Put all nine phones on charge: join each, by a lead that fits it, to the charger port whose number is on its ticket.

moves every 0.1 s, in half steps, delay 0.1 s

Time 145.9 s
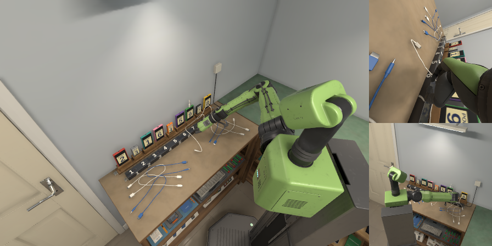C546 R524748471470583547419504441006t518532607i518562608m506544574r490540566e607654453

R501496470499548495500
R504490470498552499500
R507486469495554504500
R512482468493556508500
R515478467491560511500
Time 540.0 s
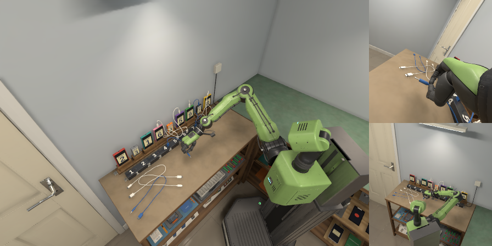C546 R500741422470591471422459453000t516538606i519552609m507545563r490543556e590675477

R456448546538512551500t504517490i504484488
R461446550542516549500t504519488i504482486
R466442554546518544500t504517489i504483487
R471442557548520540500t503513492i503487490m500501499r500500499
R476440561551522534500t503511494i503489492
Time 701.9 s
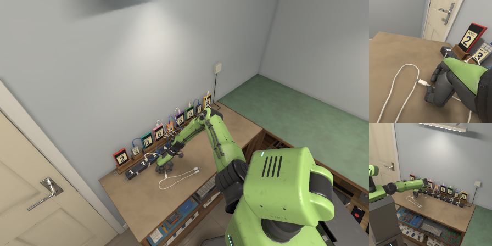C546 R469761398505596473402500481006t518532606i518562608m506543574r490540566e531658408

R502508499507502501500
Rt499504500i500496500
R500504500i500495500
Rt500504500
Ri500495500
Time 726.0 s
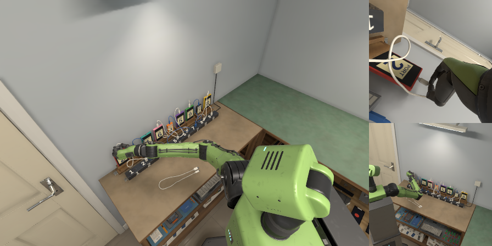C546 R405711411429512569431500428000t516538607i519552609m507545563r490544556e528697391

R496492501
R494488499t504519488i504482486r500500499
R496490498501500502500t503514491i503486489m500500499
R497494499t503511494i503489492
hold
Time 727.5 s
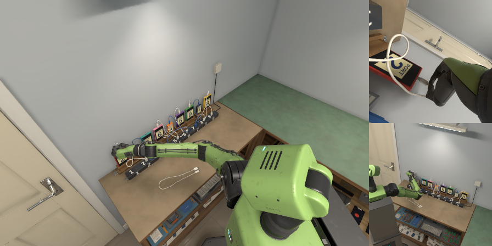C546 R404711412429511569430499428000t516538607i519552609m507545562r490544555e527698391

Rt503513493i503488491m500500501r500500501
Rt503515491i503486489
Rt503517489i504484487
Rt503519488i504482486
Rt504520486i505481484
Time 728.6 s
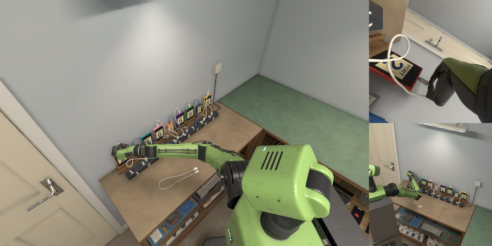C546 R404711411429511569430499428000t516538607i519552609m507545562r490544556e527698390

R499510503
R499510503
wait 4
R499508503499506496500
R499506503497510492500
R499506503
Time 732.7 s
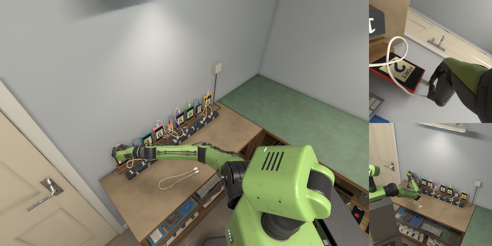C546 R404713411432514572427501431000t514539607i519552610m507545562r490544556e526699389

R499510506
R498508504t507521485i505479482
R498506504t506515490i504486488m500500502r500498502
Rt504502497i500500495m500499506r500497506
Rt504492500i499510498m500497508r500499507
Rt504490501i499512499m499499508r500498507
Rt502490502i499512501r500499505
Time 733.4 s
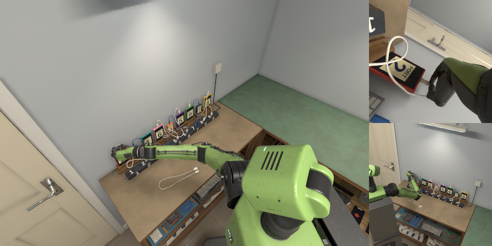C546 R404713411433514572427501432000t517538605i519555607m507544568r490541561e526699389

Rt501494501i499505500m500501503
Rt500499500i500501500m500500502
Ri500498500
R507498496
R514498488501498497500
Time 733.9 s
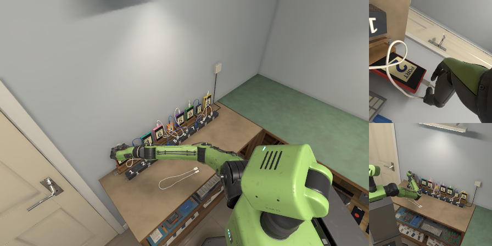C546 R404714412433515572427501432010t518529607i518565608m506543574r490540566e527699389

R528496481500496493500
R543492474499494488500
R557478470499496484500
R563468468499502481500
R562456466501510480500
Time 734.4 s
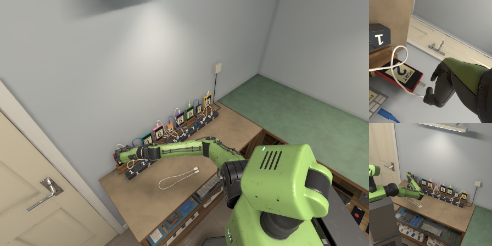C546 R414711406432521570429508430009t518529607i518564608m506543574r490540566e536688399

R557454470502514482500
R537468480501510490500
R516488494499506496500
hold
hold
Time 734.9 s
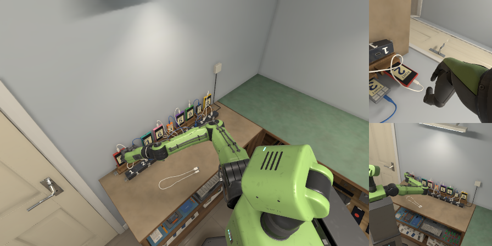C546 R424704401440527575426515435009t518529607i518564608m506543574r490540566e538676406

hold
hold
B500500502
B500500508
R499500498 B500500519
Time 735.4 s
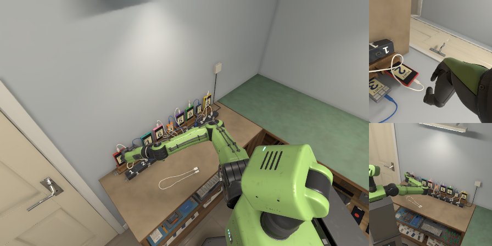C546 R423704401440527575425515435009t518529607i518564608m506543574r490540566e538676406

B500500530
B500500540
R498500497 B500500548
B500500557
R501500497500498500500 B500500564
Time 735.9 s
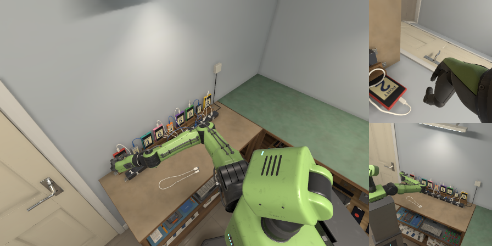C546 R411704384432527568433515427009t518529607i518564608m506543574r490540566e525676401

B500500571
B500500576
R499500498 B500500581
B500500583
B500500585
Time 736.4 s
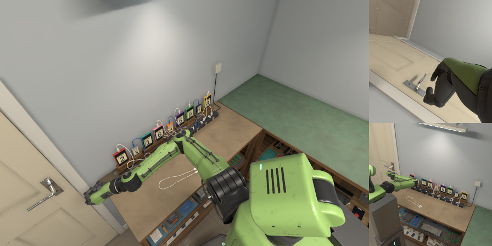C546 R392704342417527548454515412009t518529607i518564608m506543574r490540566e497676387

R502498498 B500500586
B500500585
B500500583
B500500580
R500500500 B500500576
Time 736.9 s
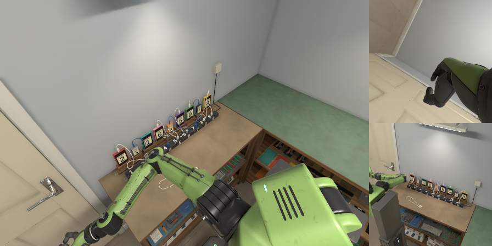C546 R383704287406527521483515403009t518529607i518564608m506543574r490540566e470676362

B500500570
B500500563
B500500555
B500500546
R499500502 B500500538
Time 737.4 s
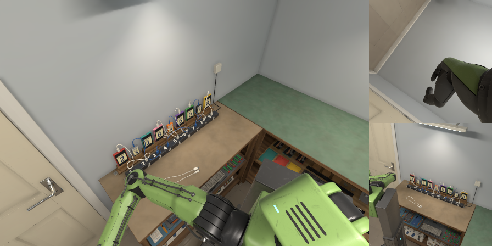C546 R388704243404527498506515401009t518529607i518564608m506543574r490540566e454676337

B500500528
B500500518
R499498502500502500500
B495500497
B487500487
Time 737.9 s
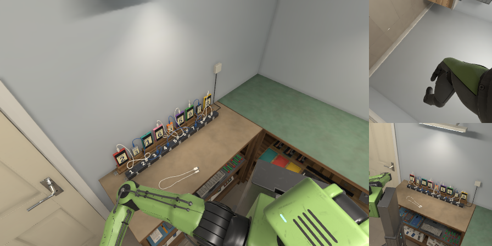C546 R393704228404527490514515402009t518529607i518564608m506543574r490540566e451676327

B477501478
R503496508 B467501470
B457501463
B450502457
R503498503 B443503449
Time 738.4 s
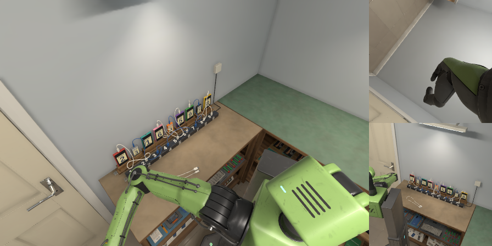C546 R395704253404527498506516401009t518529607i518564608m506543574r490540566e460676347

B437503444
R501498502 B432504442
B429504438
B427504436
B427504437
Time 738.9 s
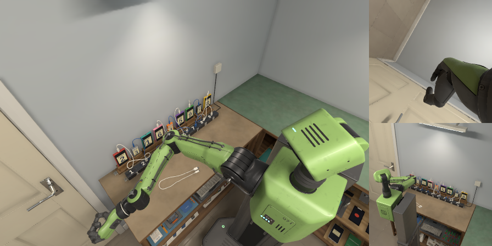C546 R409704316405527517486516402009t518529607i518564608m506543574r490540566e492675394

B428504436
B430504438
B434504442
B439504447
B445503453
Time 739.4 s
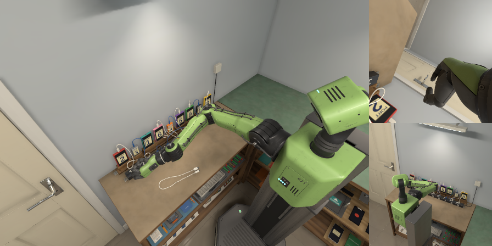C546 R444704386412527540463515408009t518529607i518564608m506543574r490540566e547675444

B453502461
B461502468
B470501474
R497502497 B480501483
R499502494 B490501492
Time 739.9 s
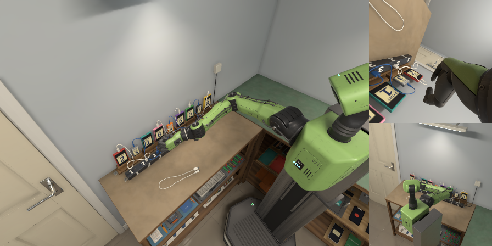C546 R467704416418527550453515413009t518529607i518564608m506543574r490540566e572675460

hold
hold
hold
hold
R502498501
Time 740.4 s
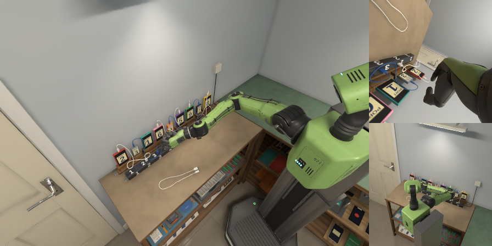C546 R470704419418527551452516414009t518529607i518564608m506543574r490540566e576676461

hold
hold
R498500492498490499500t500501500i500498500 B500500500
R500500484493478498500t500502499i500498499
R504502474490466492500t500506497i501494497m500500498r500500498
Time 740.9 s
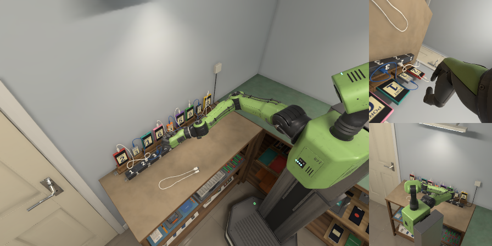C546 R470704418417528549453515413009t518529607i518564608m506543574r490540566e576675462

R504504466484458487500t500501499i500498499m500501500r500500499
R507504461483454480500t500504499i501495499m500500499r500500498
R511502462484456475500t500499501i500501501m500500501r500500501
R518498465484458471500t500499501i500502501m500500501
R523496469484460467500
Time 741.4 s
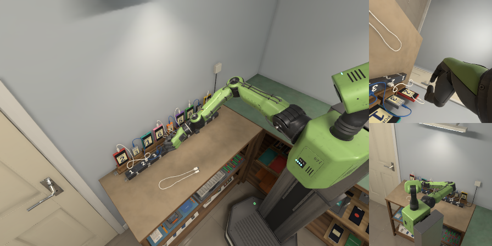C546 R471705409411543514488507401002t518534605i519559606m506543573r490540565e571653465

R528492472484462463500m500500501
R535486475489462457500
R542482477496462451500
R548478478503464448500
R552476477511466446500
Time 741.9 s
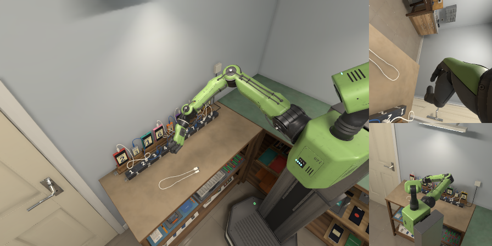C546 R481704400436573478525493403005t518532606i518562607m506543574r490540566e559628457

R551476475521470443500
R547478472530472445500
R544482468536474448500
R540486463541478451500
R536490462544482454500
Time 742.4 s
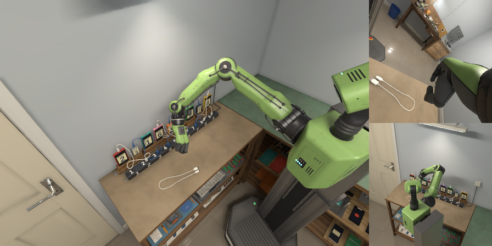C546 R494700395477596485544497410005t518532606i518562607m506543574r490540566e547612438

R529494466536486464500
R521496476527490475500
R512496489513496486500
R504498499505498495500
hold
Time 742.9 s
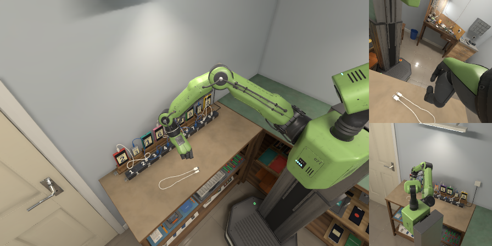C546 R501698388506599512554507416005t518532606i518562607m506543574r490540566e537606415

hold
hold
R501506498
R502516500e500516502
R500530500e500530502
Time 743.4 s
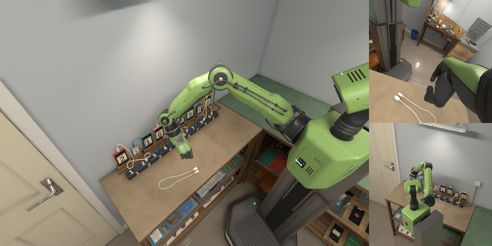C546 R501699388506599512554507416005t518532606i518562607m506543574r490540566e537606414

R498540500e500542502
R498548499e500546500
R500556498e498550500
R501556498e498550500
R500552500e500548500
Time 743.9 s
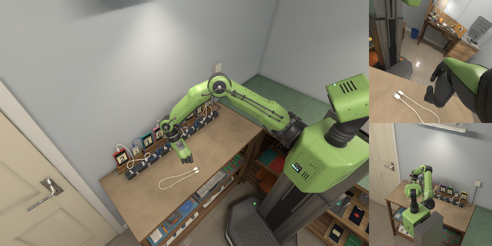C546 R501710389506599512554507416005t518532606i518562607m506543574r490540566e537617414

R498550500e500548500
R498548500e500548500
R500546498e500546500
R500548498e500546500
R500548498e500546500
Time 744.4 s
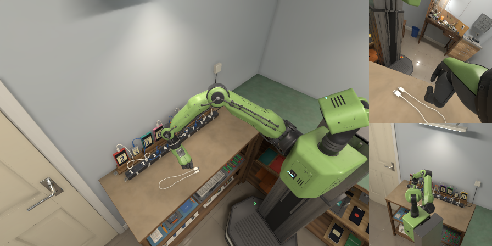C546 R501723389506599513554507416005t518532606i518562607m506543574r490540566e537630414

R500548498e500546500
R500548498e500546500
R500548498e500546500
R500548500e500546502
R500546500e500546502
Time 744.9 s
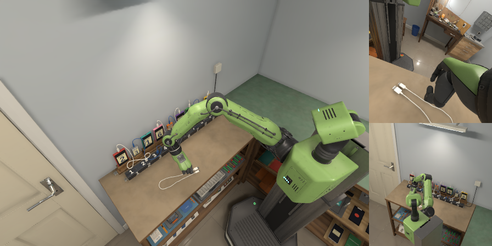C546 R501735389506599513554508416005t518532606i518562607m506543574r490540566e537642414

R500544500e500546502
R498538499e502542501
R500528498e502534501
R500516498e500518502
hold
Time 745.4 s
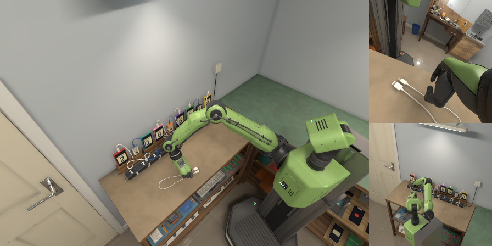C546 R501746388506599512554507416005t518532606i518562607m506543574r490540566e537654414

hold
hold
hold
R507530504
R512554507
R510546508500500500500
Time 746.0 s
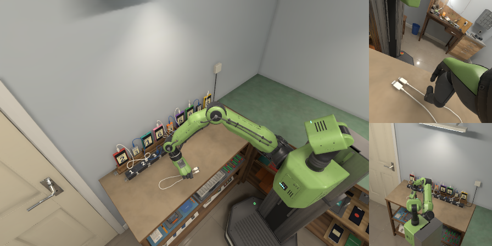C546 R502748389506599512554507416005t518532606i518562607m506543574r490540566e537655415

R503518503
hold
R501500498
hold
hold
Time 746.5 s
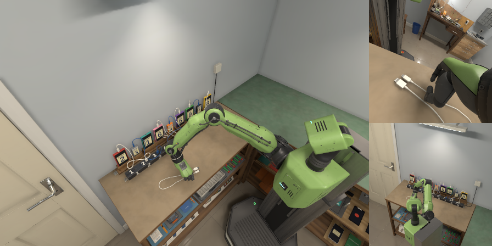C546 R503754390506599512554507416005t518532606i518562607m506543574r490540566e536658415

hold
R526514520497512486500
R548530537492522475500
R547536538492518477500
R528528522497508488500
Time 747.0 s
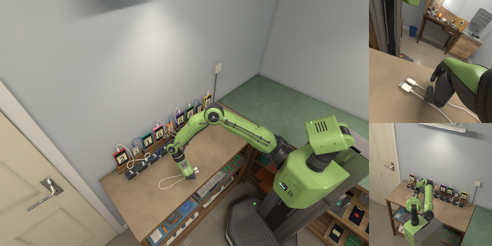C546 R509758394517598508546499411005t518532606i518562607m506543574r490540566e536663423

R514520505
R508516500
R504512501
R502508501t500504501i500497501
R500504500500498502500i500496501
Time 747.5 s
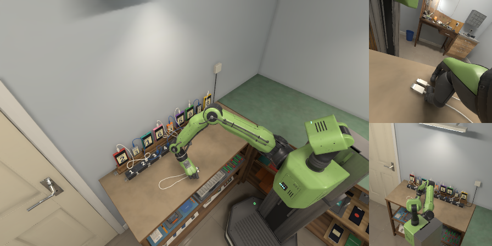C546 R512762396520598507545497411005t518532606i518562607m506543574r490540566e536665424

Rt500504500i500495500
Ri501495500
Ri501495500
Rt500501500i501495500
Rt499497500i500495499
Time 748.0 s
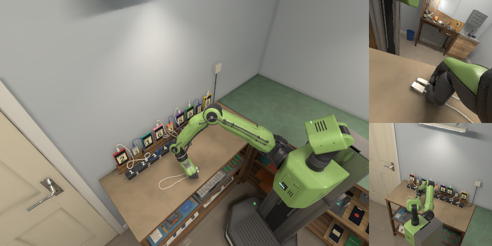C546 R512762396520598508546498411000t518537606i519555608m506543574r490540566e536665423

Ri500495499
Rt500503498i500496497
Rm500500498r500500499
Rt501505498r500500498
Rt501505498i501497498m500500497
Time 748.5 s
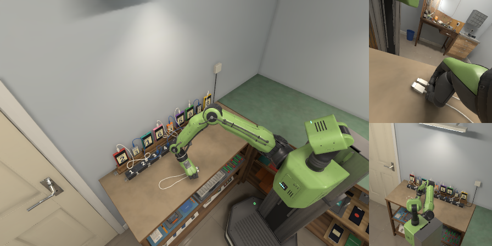C546 R512763396520598508546498411000t517536606i519551607m506543574r490540566e536665423

Rt501505498i501496498r500501498
R500494500500500498500t501506498i501495498m500500498r500501498
R500486500501502496500
R500476500502502493500t501508497i501493496m500500498r500500498
R500466498501500489500
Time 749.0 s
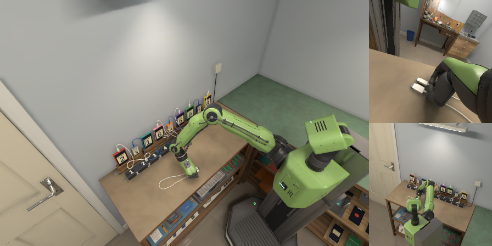C546 R512761396522597508545497411000t518537606i519551608m506543570r490541562e536664423

R500462498501500489500t501509496i502492495
R500466500502502491500t501510495i502491494
R500480500500500494500
R500492502t501511494i502490493m500500499r500500499
R500498500
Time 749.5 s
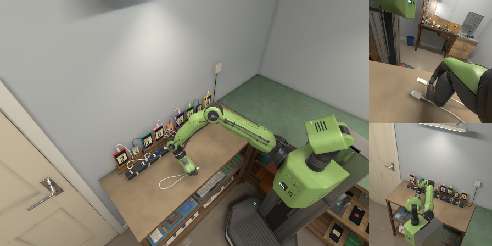C546 R512753396528596509545495411000t517537606i519552608m506543569r490541561e536662422

Rt502512493i503488492m500501498
hold
Rt502514492i503487491r500501499
hold
hold
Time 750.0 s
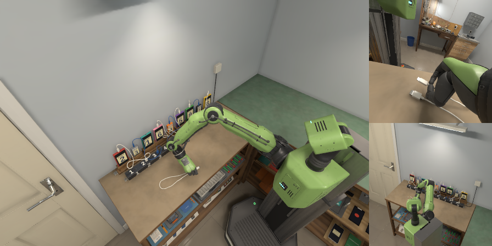C546 R512753396529595509545495411000t517537606i519551608m506544567r490541560e536662422

R482482511494510508500t502515491i503486490m500500499r500500499
R460460522484520518500t502516490i503485489
R437438536475532531500
R425424546470536538500t503517489i504484488m500500499r500500499
R417418547467540543500
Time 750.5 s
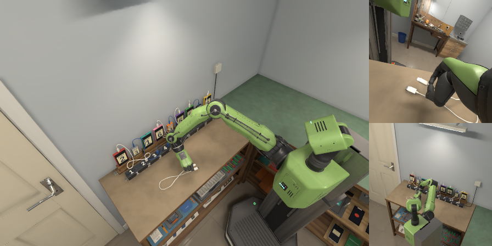C546 R505746399517598496534490406000t517537607i519551608m506544566r490542559e542661432

R417418546468540545500t503518488i504483487m500500499
R416422544470540547500
R414424542475540548500t503520487i504482486m500500499r500501499
R410428537479540548500
R409430533485542549500i504481485
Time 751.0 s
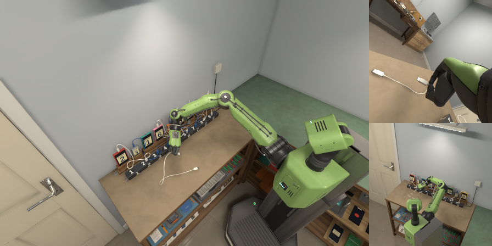C546 R481726410472592472507473404000t517537607i519551608m507544565r490542558e557666452

R408434529494544549500t503521486i504481484m500500499
R412438526500546549500i505480483r500500499
R419444522507544546500t504522485
R429450522514542540500
R440454523519542536500e503482495
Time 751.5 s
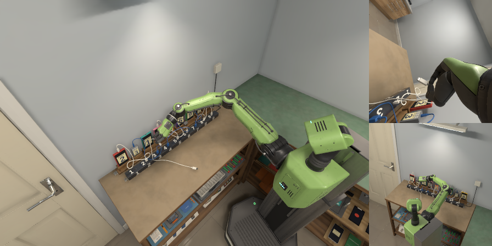C546 R455707419427567490482467407000t517538607i519552609m507544564r490543556e563669458

R450456523523542535500
R461456524529540532500
R469462526532540529500
R476462529534540529500
R484462529536540528500
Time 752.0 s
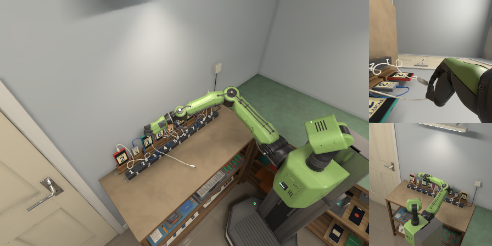C546 R444696427415545528459477411000t517538607i519552609m507544564r490543556e563663456

R492462527539540525500
R500462525541538525500
R504468517534532520500
R505476511522522515500
R503486505512512507500
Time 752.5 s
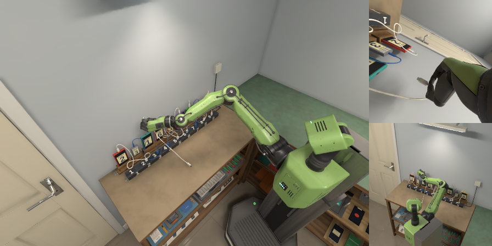C546 R443685436425509566434493425000t517538607i519552609m507544564r490543556e559655448

hold
hold
hold
hold
hold
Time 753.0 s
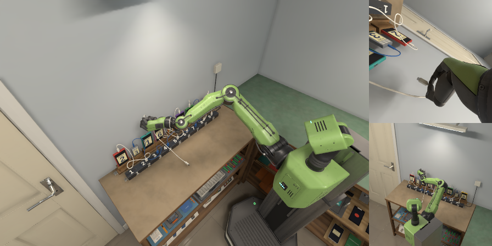C546 R443683436427505568431494427000t517538607i519552609m507544564r490543556e559654447

hold
R500502500
R500512500e500512500
R500528500e500528500
R500546500e500542500
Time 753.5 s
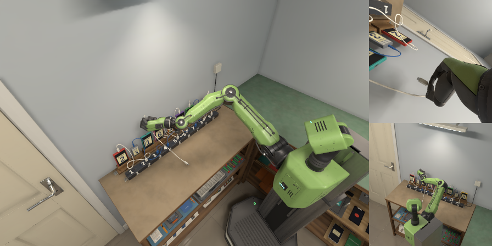C546 R443684436427505568431494427000t517538607i519552609m507544564r490543556e559655447

R500554500e498548499
R500554500e498548499
R500546500e500546500
R500532500e502540500
hold
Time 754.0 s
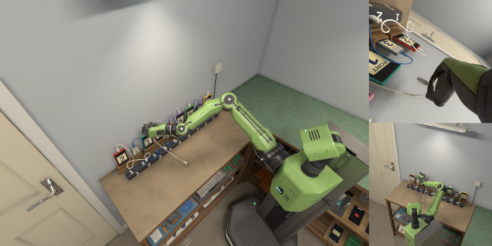C546 R443698436427506568431495428000t517538607i519552609m507544564r490543556e559669447

hold
hold
hold
hold
R485514516499502496500
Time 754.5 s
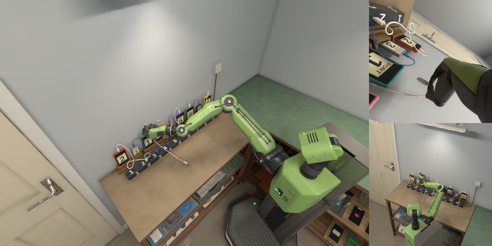C546 R443698436427505568431494427000t517538607i519552609m507544564r490543556e559669448

R470526530498504492500
R468542531500506490500
R478550518500506492500
R490536509
R497514503500502498500
